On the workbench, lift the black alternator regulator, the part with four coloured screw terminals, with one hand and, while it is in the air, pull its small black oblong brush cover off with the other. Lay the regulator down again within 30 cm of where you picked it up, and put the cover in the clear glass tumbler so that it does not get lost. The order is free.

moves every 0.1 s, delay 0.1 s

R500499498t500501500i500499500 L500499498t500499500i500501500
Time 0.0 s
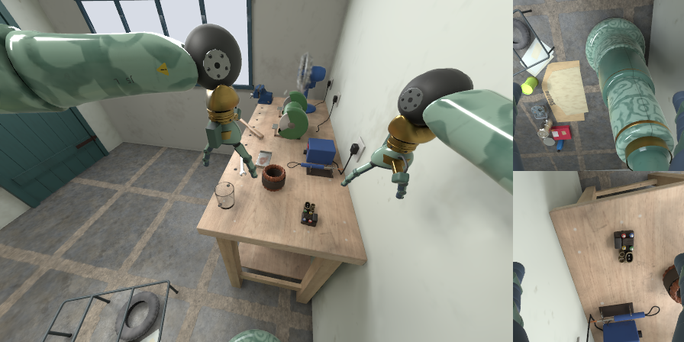C542 R556560310500600500405500532083t500451596i500549597e564520247 L487551314500600500595500468083t500550596i500451597e428504290

R500499501502500500500t500509500i500488500 L502497500500501499500t500490500i500512500
R499500506504500499500t500512502i500490503 L504493502500503498500t500488500
R497500514508499497500t500524503i500465501 L507487507500507497500t500489500i500511500
R495500522512499496500t500502499i500498499 L511480512500512495500t500492499i500510499
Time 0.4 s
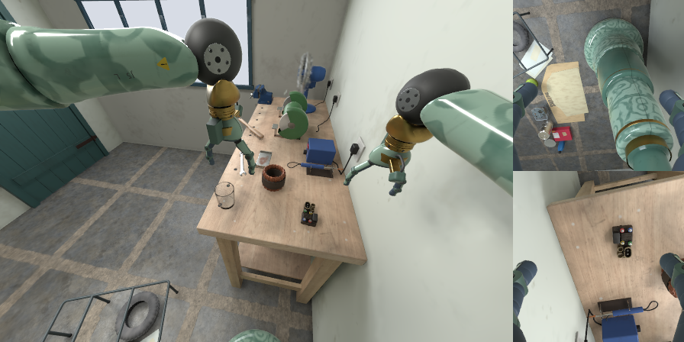C542 R555561313501600504405500532069t500460598i500540598e564520248 L488549315502600500593498464068t500540597i500461597e429504290

R494501528515499495500i500504497 L514475515500515493500t500493500i500511500
R494501531516499495500t500492497i500511497 L515472516500515492500i500505500
R493501531517499495500t500500499i500500499 L516471517500515492500t500495500i500505500
R493501531517499494500t500521499i500469494 L516471517500516492500t500495500i500503500
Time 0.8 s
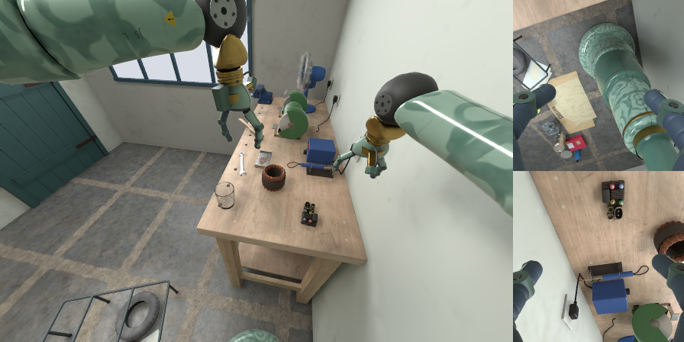C542 R553561326508596525405500531064t500461597i500537597e560519251 L494538322512599498583489446051t500532597i500470597e431500294

R493501530517499495500t500501500i500501500 L515472516500516492500t500492500i500520496
R494501529516499495500 L514474515501515493500t500499500i500502500
R496500523514499496500i500517500 L513478512501512494500t500499500
R497500515509499497500i500509499 L509485508500508496500
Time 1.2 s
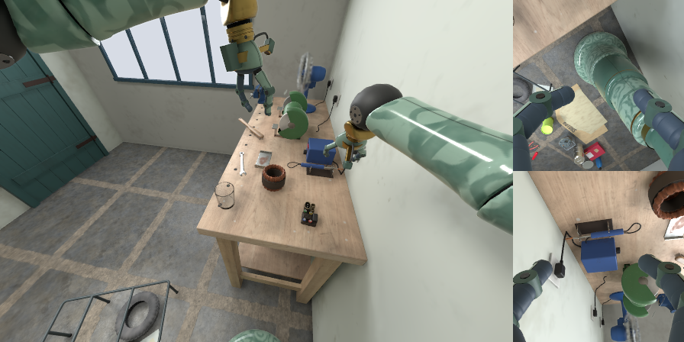C542 R550562339514587547404500529055t500465597i500532598e556517256 L500527330522597495567481429036t500527597i500480596e436496299

R498499507505499498500 L505491503500505498500
L502496499500502499500
hold
hold
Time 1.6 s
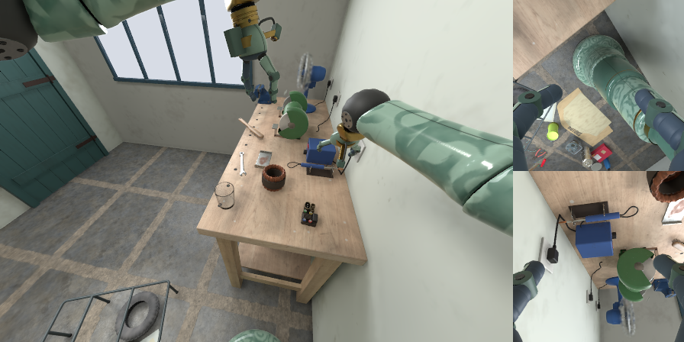C542 R549562343516583553404500528063t500463596i500537597e554516257 L502524331525597493562479425042t500527597i500474597e439494301

R501499498
hold
hold
L501499497
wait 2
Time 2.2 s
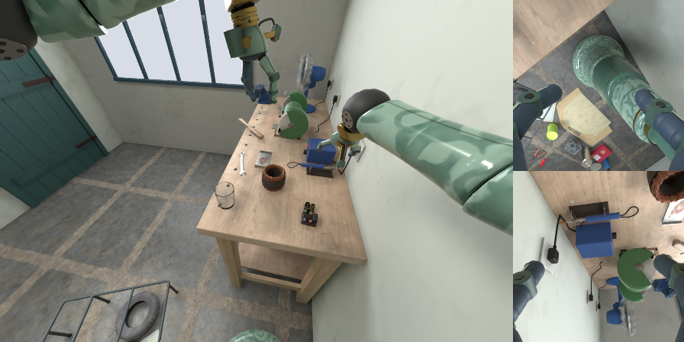C542 R550562343516583553404500528063t500463596i500537597e554516258 L502524331525597493562479425042t500527597i500474597e439494301

hold
hold
R501502498 L500501498
R501506498e498505503 L500505498e502505501
R500509498e499510503 L500510498e501509502
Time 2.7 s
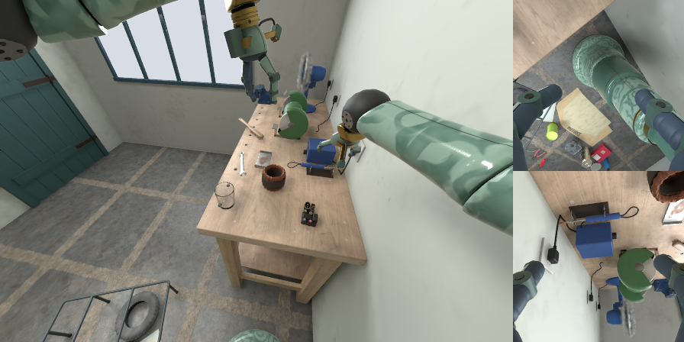C542 R550563343516583553404500528063t500463596i500537597e554516258 L502524331525597493562479425042t500527597i500474597e439494301

R500513498e500515503 L500514499e501512503
R500516499e500517503 L501517498e501516502
R500521498e499519503 L501521498e501519502
R501524498e498519503 L501524498e501520501
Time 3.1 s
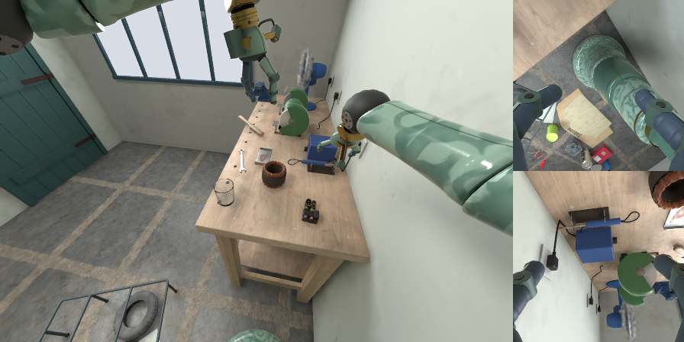C542 R550562343516583553404500528063t500463596i500537597e554517258 L502524331525597493562479425042t500527597i500474597e438494301

R501525498e498519503 L500525498e501520501
R500523498e498519503 L500523498e501521501
R500521498e499519503 L500520498e502520501
R500520498e499519502 L501520498e502520501
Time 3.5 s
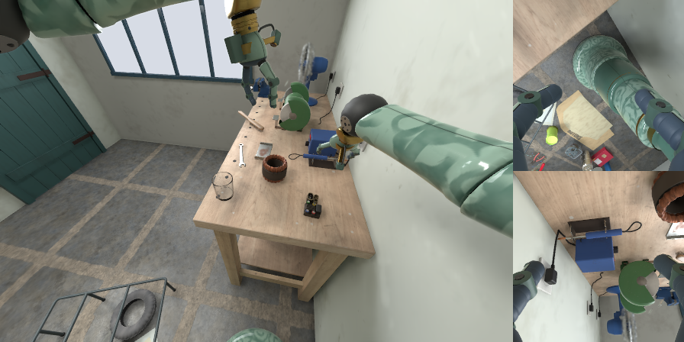C542 R550564343516583553404500528063t500463596i500537597e553517258 L502526331525597493562479425042t500527597i500474597e438494301

R501518498e500519502 L501519498e502519502
R500519498e500519502 L501519498e502520501
R501520498e499519503 L500521498e502520501
R501520498e499519502 L500520498e502520501
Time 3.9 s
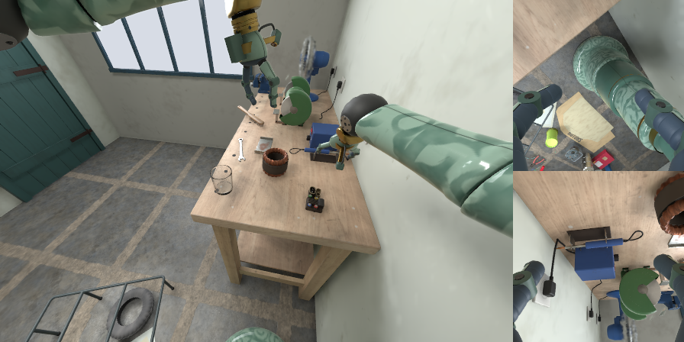C542 R550564343516583553404500528063t500463596i500537597e553517258 L502526331525597493562479425042t500527597i500474597e438494302

R500519498e499519502 L500519499e502519502
R500518498e500519502 L501518499e502519502
R500520498e499519502 L501520498e502520501
R501520498e499519503 L500520498e502520501
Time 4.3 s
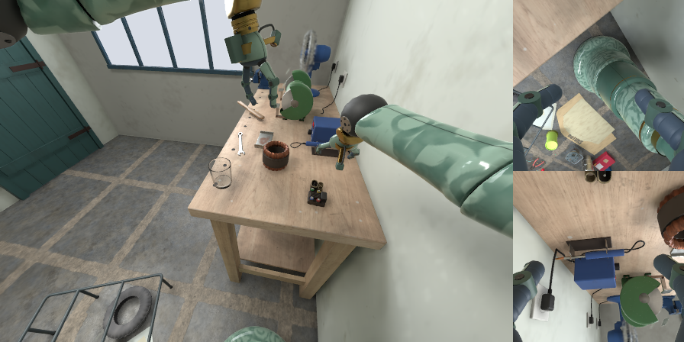C542 R550564343516583553404500528063t500463596i500537597e553517258 L502526331525597493562479425042t500527597i500474597e438493302

R500519498e499519502 L500519498e501519501
R500518498e500519502 L500518498e502519502
R500519498e500519503 L500520498e502520501
R501519499e500519503 L500520498e502520501
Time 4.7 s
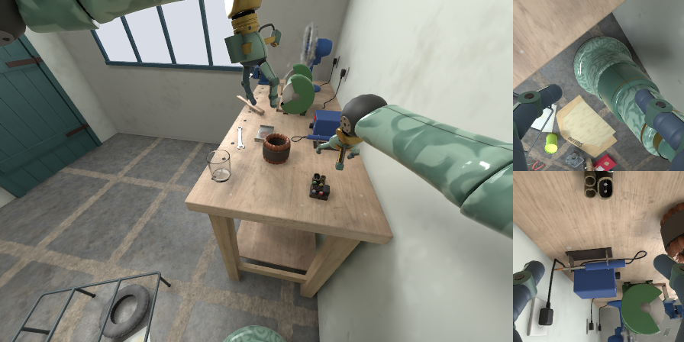C542 R549564343516583553404500528063t500463596i500537597e554517258 L502526331525597493562479425042t500527597i500474597e437493302

R501520499e499520502 L501520499e502520501
R501520498e499520502 L501520499e502520502
R500520498e500520502 L500520498e502520501
R500520498e500520502 L500520498e501521501
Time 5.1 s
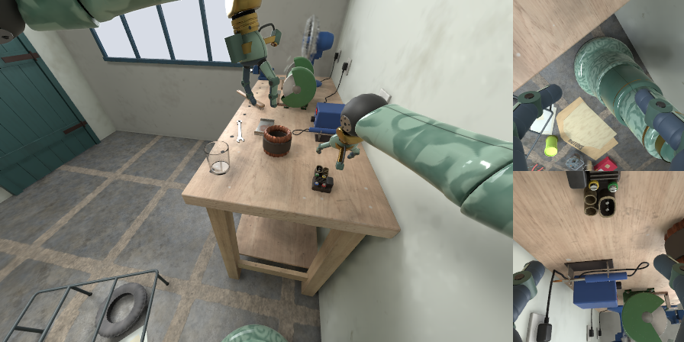C542 R550564343516583553404500528063t500463596i500537597e554518258 L502526331525597493562479425042t500527597i500474597e437492302

R500520498e500520502 L500520498e502521501
R501520498e500520502 L501520498e502520501
R501519498e500520502 L501519498e502520502
R500520498e499520502 L500520499e502520502
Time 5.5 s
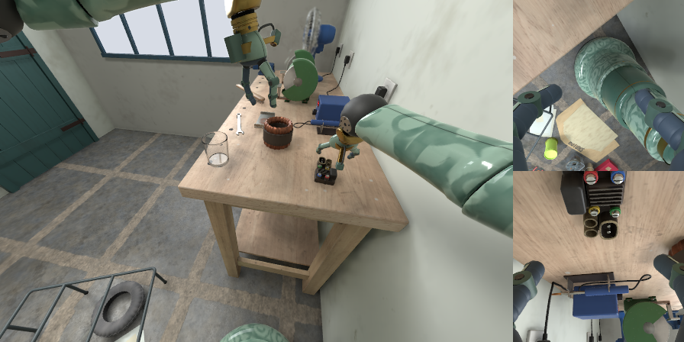C542 R550564343516583553404500528063t500463596i500537597e554518258 L502526331525597493562479425042t500527597i500474597e437492303

R500520499e499520502 L500520499e501520501
R500518499e500520502 L500519498e501520502
R500515499e502520502 L501516498e502519502
R500512498e502517501 L501512499e502516503
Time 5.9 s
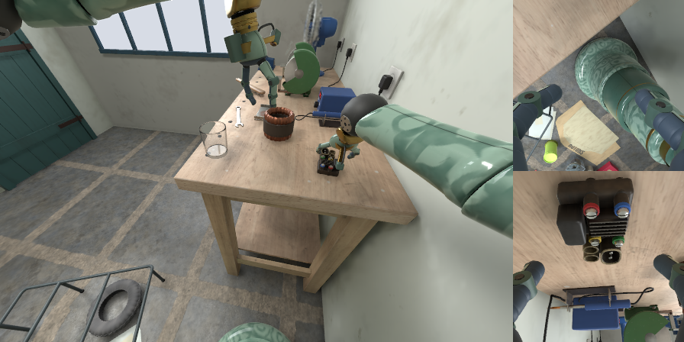C542 R550563343516583553404500528063t500463596i500537597e554518258 L502525331525597493562479425042t500527597i500474597e437491303

R501507498e501511501 L501507499e502510502
R501503498e500504502 L500503498
hold
hold
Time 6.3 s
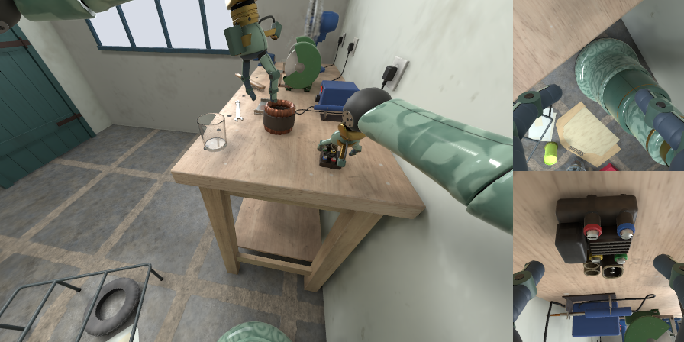C542 R550562343516583553404500528063t500463596i500537597e555517258 L502524331525597493562479425042t500527597i500474597e437490303

hold
R501506502500501501500
R502512504
R501516504
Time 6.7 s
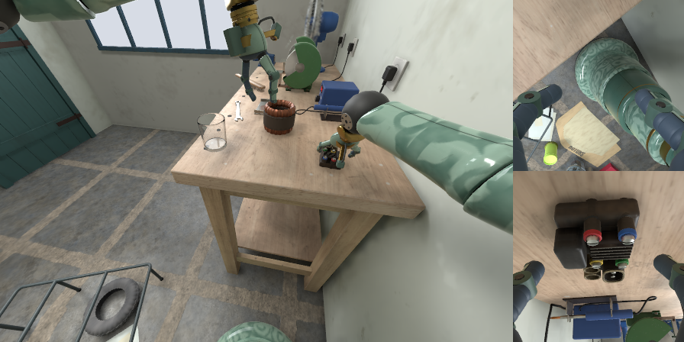C542 R550564343516583553404500529063t500463596i500537597e554516259 L502524331525597493562479425042t500527597i500474597e437490303

R501517502501500500500
R501516501
R501513499
R500507498
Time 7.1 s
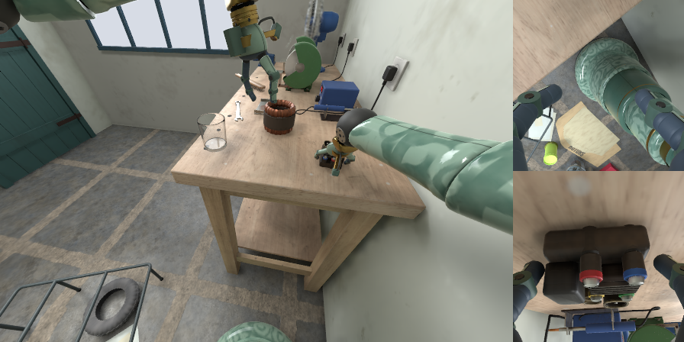C542 R550571345516583553404499529063t500463596i500537597e551515262 L502524331525597493562479425042t500527597i500474597e437490303

hold
hold
Rt500506500i500495500
hold
Ri500495500
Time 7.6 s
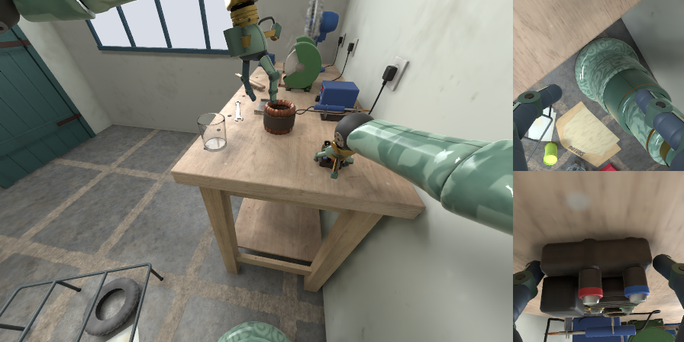C542 R550572345516583553404499529057t500466596i500534597e550514263 L502524331525597493562479425042t500527597i500474597e437490303

Ri500495500
Rt500499500
Rt500502500i500491500
R500498498t500503500i500492500
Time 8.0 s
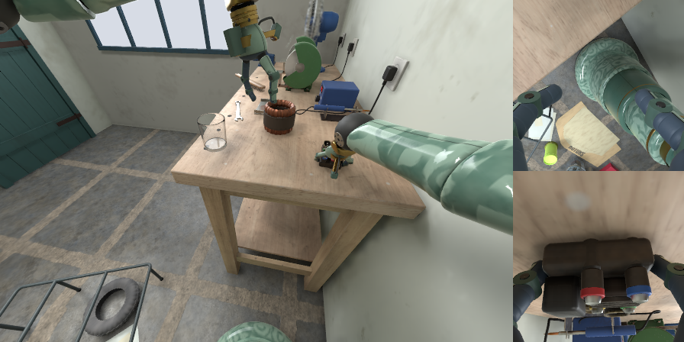C542 R550572345516583553404499529055t500466596i500532597e550514262 L502524331525597493562479425042t500527597i500474597e437490303

R501491500t500507500i500492500
R502482502
R503472507
R504467512
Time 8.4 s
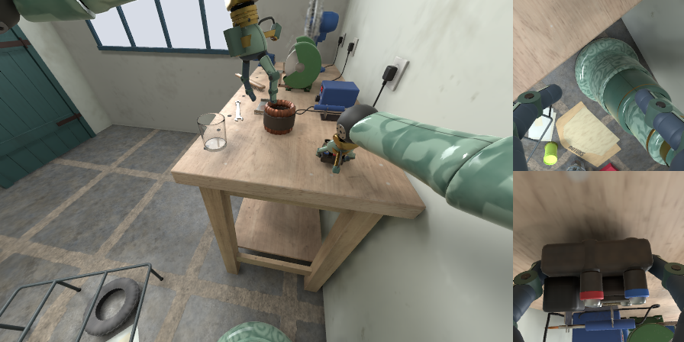C542 R551568346516583553404500529054t500467596i500531597e551514262 L502524331525597493562479425042t500527597i500474597e437490303

R504470513
R504479511
R503489506
R501495501
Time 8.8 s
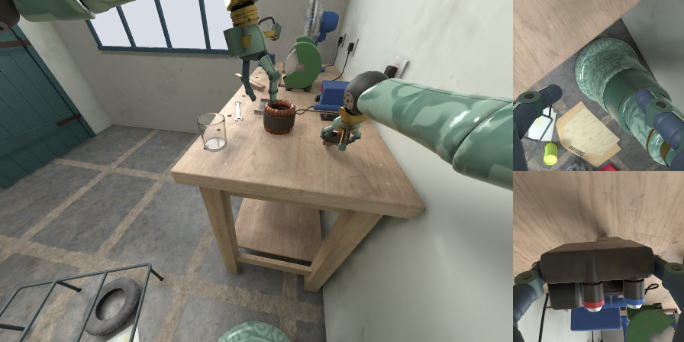C542 R552557352516583553404500529053t500467596i500532597e552510266 L502524331525597493562479425042t500527597i500474597e436490303

hold
hold
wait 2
R501498497
R501498496
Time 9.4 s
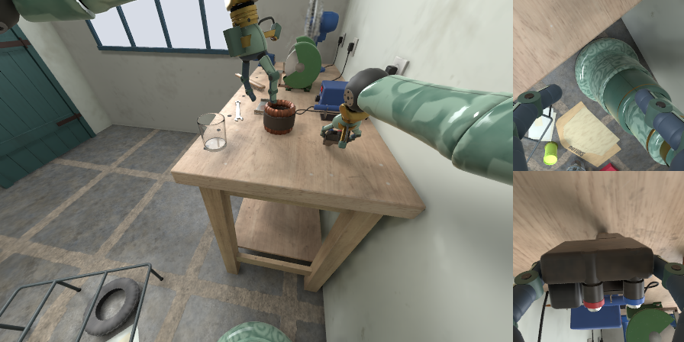C542 R552557352516583553404499529053t500467596i500532597e552509267 L502524331525597493562479425042t500527597i500474597e436490303

R501498496
hold
hold
R496494496502498500500 L502500500500501499500
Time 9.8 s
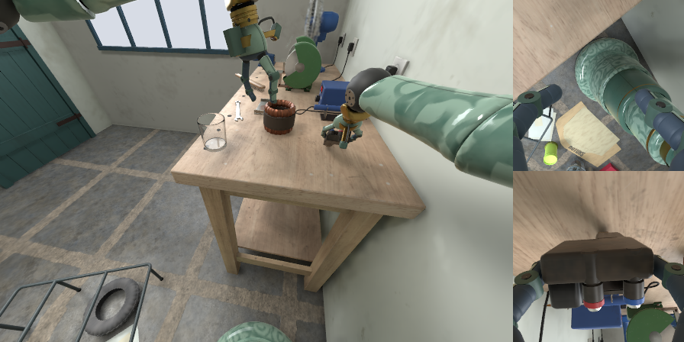C542 R552557351516583553404500529053t500467596i500532597e553510266 L502524331525597493562479425042t500527597i500474597e436490303

R491489494503496499500t500518498i500475495 L504501502500503499500
R484487490506493499500t500534490i500456480 L507502505500506497500
R478488486509489499500t500545477i500447458 L509504509500509496500
R473491484511487498500t500544476i500447457 L511506512501511495500
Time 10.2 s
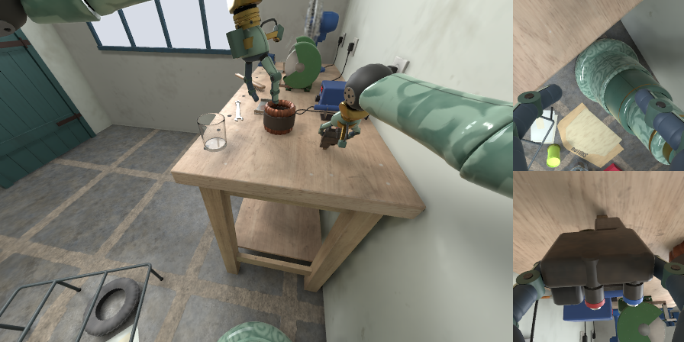C542 R547553349512579560402499521051t500469597i500531597e555515260 L504525333527596491557477421042t500527597i500474597e439490304

R472496484511487498500t500544475i500447455 L513506513501512494500
R471499484511486498500 L513506513500513493500
R471499484511486499500 L513507514500513494500
R472499484511486499500 L513508513500513494500
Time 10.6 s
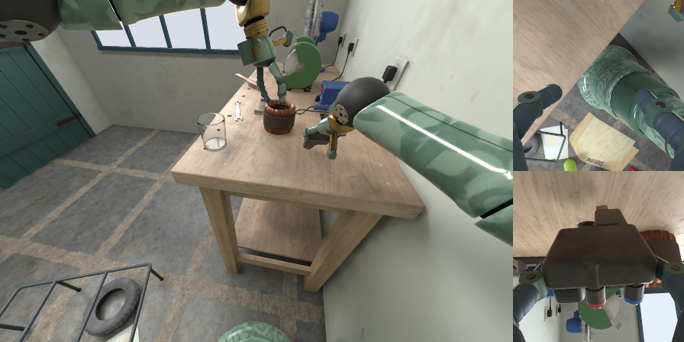C542 R535552343501569573400500501050t500470596i500531597e556521251 L509528339533593486539473412042t500527597i500474597e447491306

R472499484511486498500 L514510511500512494500
R473499485511487498500 L514516506500508496500
R474499486510488499500 L513520501501505498500
R480499489508491499500 L509517497
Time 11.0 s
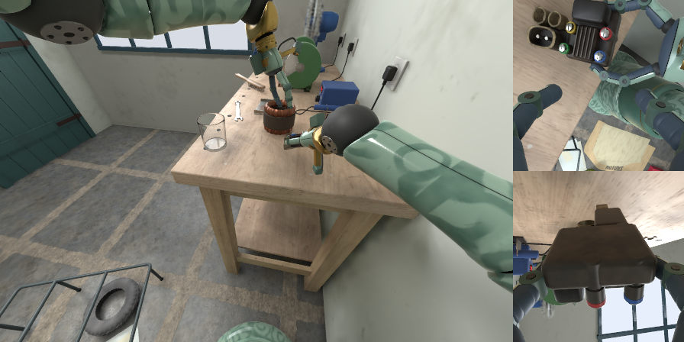C542 R523552337487557581402504482050t500470596i500531597e556524245 L515534344537591480524470408042t500527597i500474597e456493306

R488499492505494499500 L505511496
R494499496 L502506497
R498499498501499500500
hold
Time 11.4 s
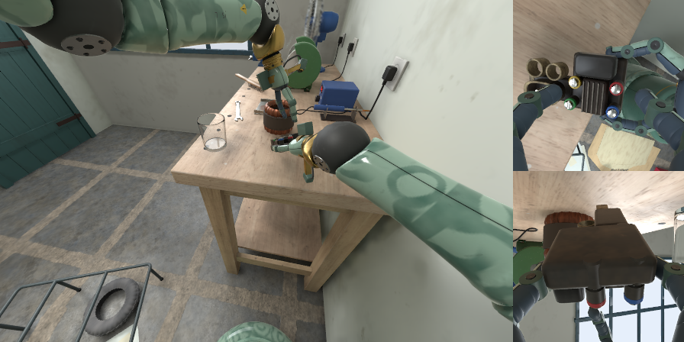C542 R518552335482552583403506475050t500470596i500531597e556525243 L517538343537591481523471407042t500527597i500474597e457494306

hold
hold
hold
R501499499 L500498498
R501498500
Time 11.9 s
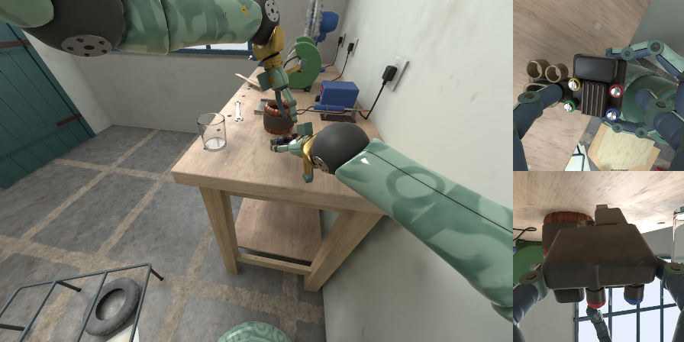C542 R518552335481552584403506475050t500470596i500531597e556525243 L517539343537591481523471407042t500527597i500474597e457494306

hold
hold
hold
R500499498502500501500
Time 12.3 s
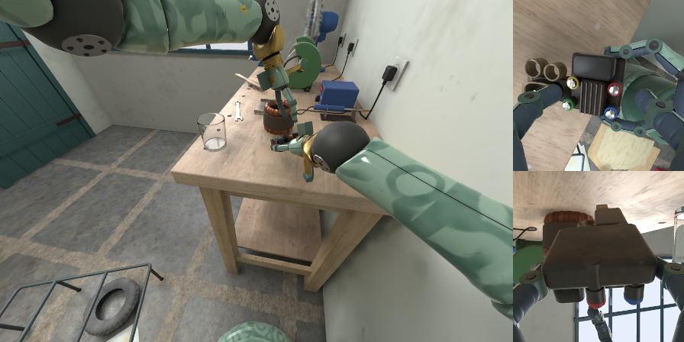C542 R518551335481552583403506475050t500470596i500531597e556525244 L517538343537591481523471407042t500527597i500474597e457494306

R500499498505500502500
R501499498509499503500 L500500498
R501499498512498504500 L501501497
R501499498513498504500 L501501497
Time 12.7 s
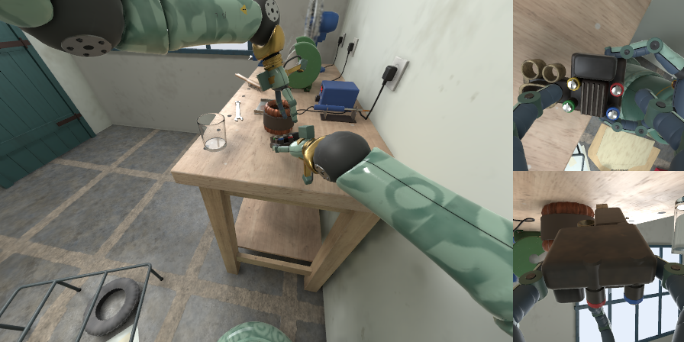C542 R518551335478541589404505474050t500470596i500531597e555526240 L517539343537591481523471407042t500527597i500474597e457494306

R500499497513498504500 L501501498
R500499497510499503500 L501501498
R501499498507499502500
hold
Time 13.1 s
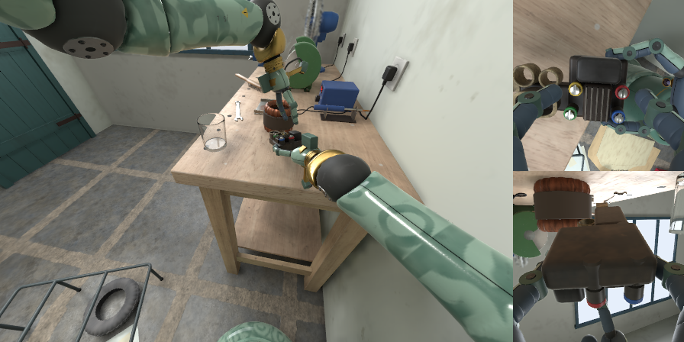C542 R518551335475527593404505473050t500470596i500531597e551529236 L518539343537591481523471407042t500527597i500474597e458494306

hold
hold
hold
hold
R499498499
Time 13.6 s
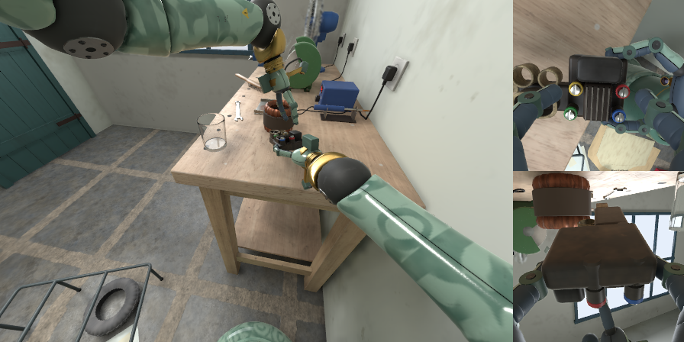C542 R518551335475526593404505472050t500470596i500531597e551529236 L518539343537591481523471407042t500527597i500474597e457494306

hold
hold
hold
L502504497499500500500
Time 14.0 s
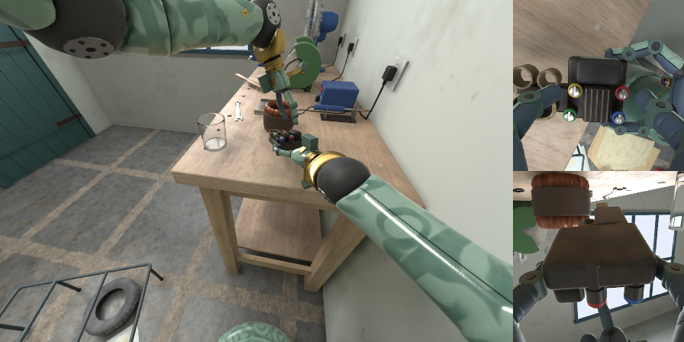C542 R518551335475526593404505472050t500470596i500531597e551529236 L518539343537591481523471407042t500527597i500474597e457494306

L504510496
L505513496499500500500
L505513496
L505512495
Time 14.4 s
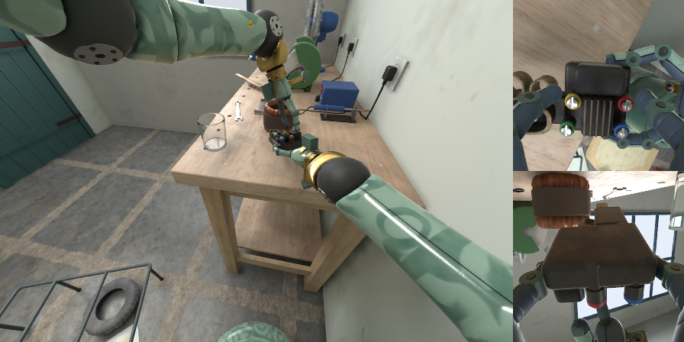C542 R518551335475526593404505472050t500470596i500531597e551529236 L520545342537590479523469408042t500527597i500474597e461496305

R500498498 L504510495
hold
L501501498
hold
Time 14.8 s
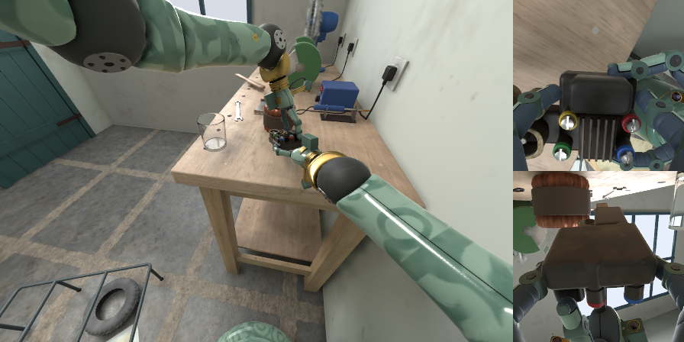C542 R518551335475526593404505472050t500470596i500531597e551529236 L521547341537590479523469408042t500527597i500474597e462497304

Lt500495500i500505500
hold
Lt500495500i500505500
Lt500495500i500505500
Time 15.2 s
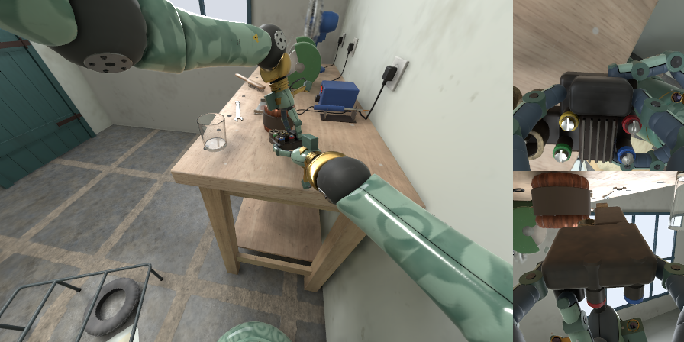C542 R518551335475526593404505472050t500470596i500531597e551529236 L521548341537590479523469408034t500523597i500478597e462497304

Lt500495500i500505500
Lt500500499i500505500
Lt500490497i500513496
Lt500473487i500535479
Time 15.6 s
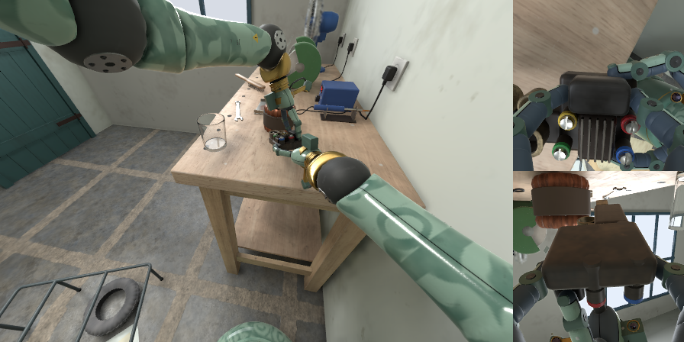C542 R518551335475526593404505472050t500470596i500531597e551529236 L521548341537590479523469408031t500522597i500480597e462497304

Lt500462474i500543458
Lt500461469i500543452
L500497499
L499494500i500543453
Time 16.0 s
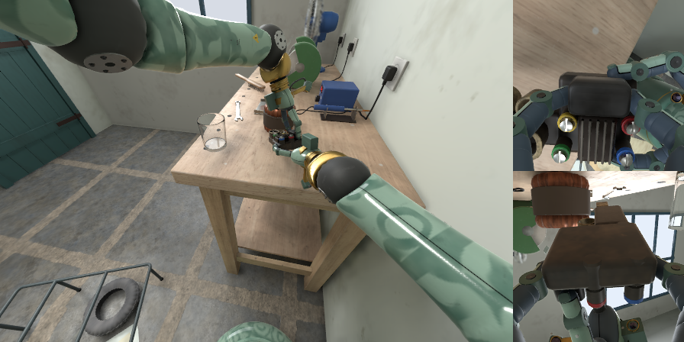C542 R518551335474526593404505472050t500470596i500531597e551529236 L521548341537590479523469408026t500520596i500482596e462497304

L499491501i500543454
L498489501500500500500
L498489501
L498489501
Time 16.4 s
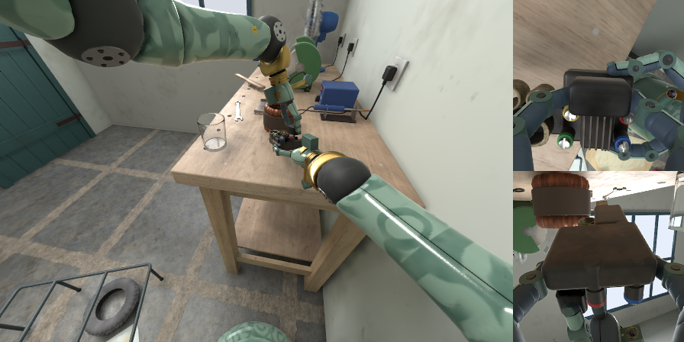C542 R518551335475526593404505472050t500470596i500531597e551529236 L520544342537590479523469408026t500520596i500482595e462496305

L499491501
hold
hold
L500498498
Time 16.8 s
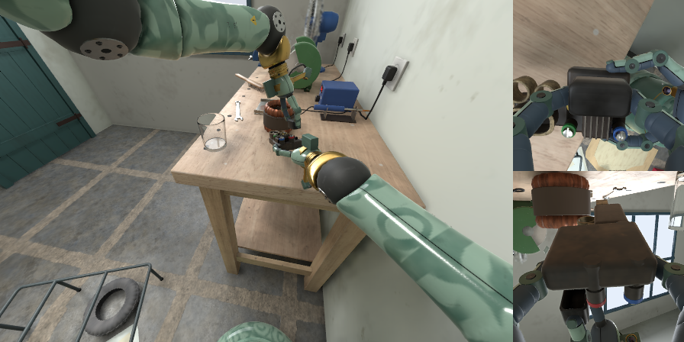C542 R518551335475526593404505472050t500470596i500531597e551529236 L520542343537590479523469408026t500520596i500482595e461495305

hold
hold
R503498501498500500500 L495499500501500501500
R507497505494500499500 L490499503503501502500
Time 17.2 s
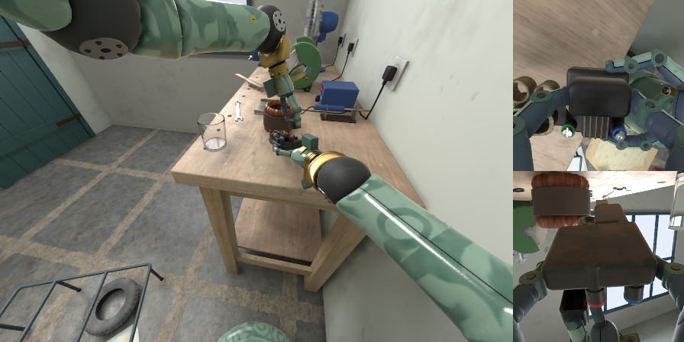C542 R518551335475526593404505472050t500470596i500531597e551529236 L520542343537590479523469408026t500520596i500482595e461495305

R513497509489501498500 L481498508505502504500
R518496512485501497500 L473498513508503506500
R521496513482500497500 L466498516510504508500
R522496514481500497500 L463498516510505508500
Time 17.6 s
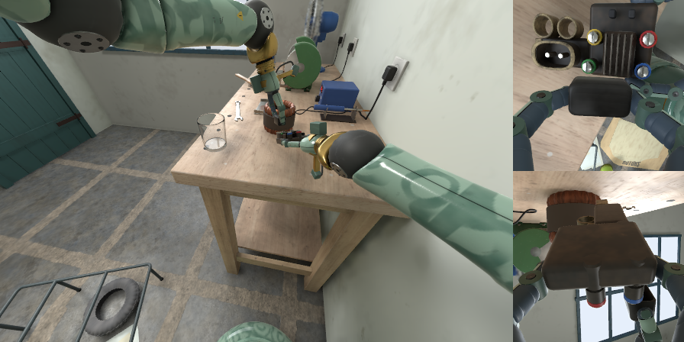C542 R524550340476543587404503473050t500470596i500531597e560523244 L511541348530594486521479405026t500520596i500482595e457493306

R522496514481501496500 L462497517510505508500
R520497514482500496500 L462497517511504508500
R500499498500500500500 L503499496499500499500
R501498499 L520499488495498496500
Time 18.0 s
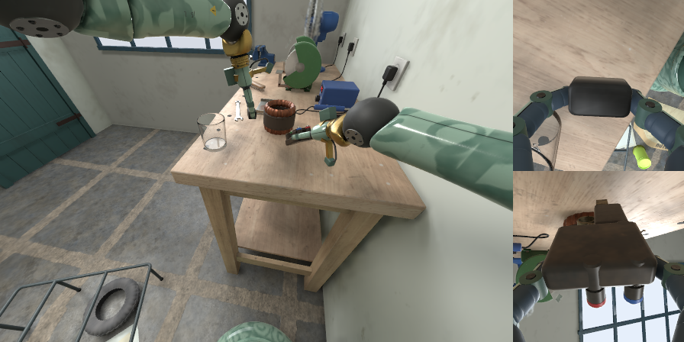C542 R529550343478557579404501473050t500470596i500531597e567515253 L496541355519598498517495402026t500520595i500482595e449490306

hold
L500499498
hold
hold
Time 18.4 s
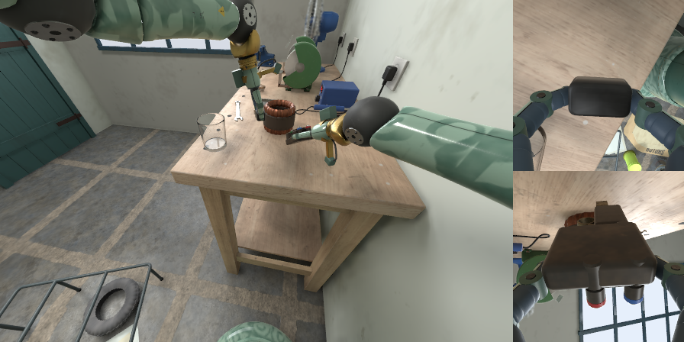C542 R529550343479557579404502473050t500470596i500531597e567515253 L501541352523597494518489402026t500520595i500482595e451491306

R500498500500501500500 L497499499
R500498504499503500500 L494499501501501501500
R501498510497507500500 L488499505503502503500
R501498515496511500500 L482498508506502504500
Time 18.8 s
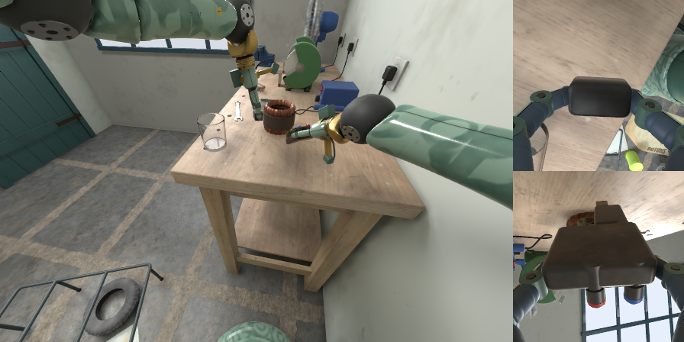C542 R530550346483559579403501478050t500470596i500531597e565515255 L499541354521598495517491402026t500520595i500482595e450491307

R500498519495513500500 L475498511507503505500
R500498520494514500500 L470498513508503506500
R501504516495512500500 L469498514509503507500
R501511511496509500500 L469497514509504507500
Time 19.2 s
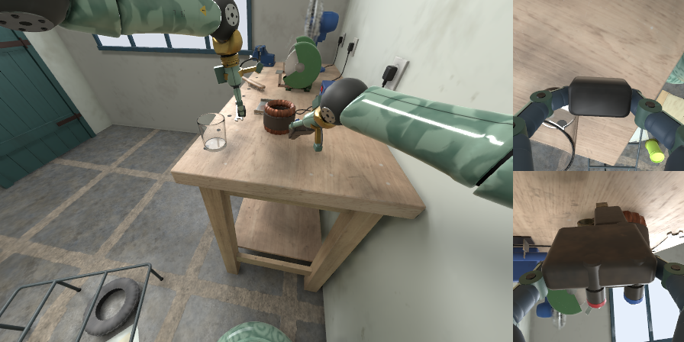C542 R530550353496565576400500494050t500470596i500531597e557513261 L488541359514599504514502401026t500520595i500482595e446489306

R501517500498505500500 L469497514509504507500
R500518490 L469498514509504507500
R500518484 L471499512509503506500
R501518483 L474501511508503505500
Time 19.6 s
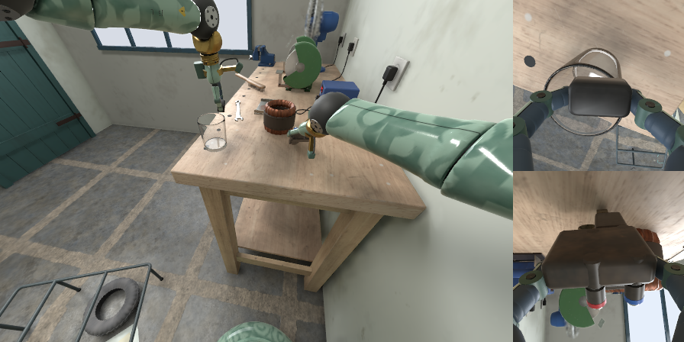C542 R530559352501567575400500501050t500470596i500531597e551514262 L473540367504598518507518402026t500520596i500482595e439487305

R501520485 L480506508506502504500
R501520488 L487511505504502503500
R500518490 L494511502502501502500
R500516492 L499509500
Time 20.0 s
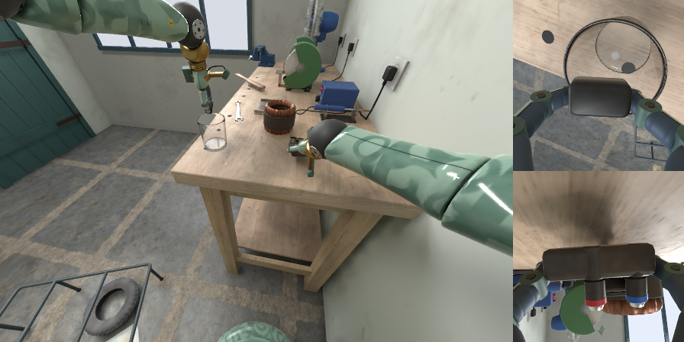C542 R530567348501567575400500501050t500470596i500531597e550517259 L467545370500597524503524403026t500520595i500482595e438488305

R501512495 L501505498
R501509496
R500505497
hold
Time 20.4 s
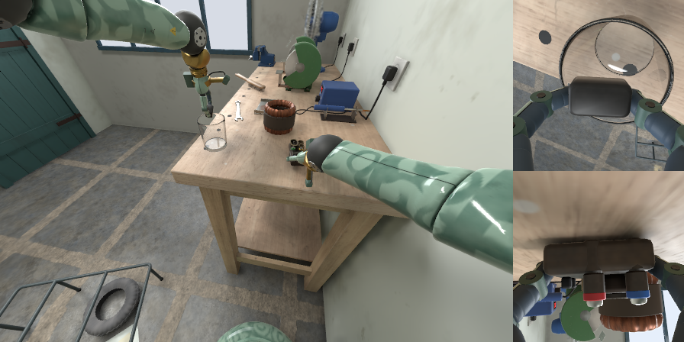C542 R530572346501566575400500500050t500470596i500531597e548518259 L467546370500597524503524403026t500520595i500482595e439489304

hold
Rt500540482i500449464 L500502499
Rt500519497i500467490 L500506499
Rt500499500i500501500 L500509499
